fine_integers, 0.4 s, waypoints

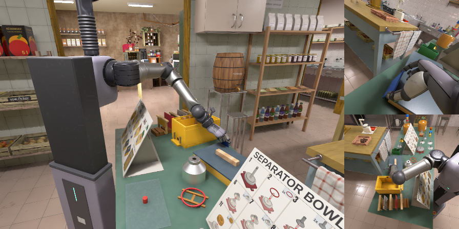R 290 -558 70, 39 -29 -87, -59 -81 0, 41, tips 13 4 104, 13 76 105, 5 38 55, -8 35 49. Base. Camera -573 -633 517, 87 36 -34, 38 -92 -1
29038,-55793,6955,27574,-8940,7116,4055,1258,351,10428,1259,7562,10521,530,3769,5469,-821,3483,4922,0,0,0

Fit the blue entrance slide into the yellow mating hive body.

29035,-55813,6943,27573,-8945,7118,4690,1259,-46,10428,1258,7973,10474,530,3719,5869,-821,3383,5272,-7,5,0
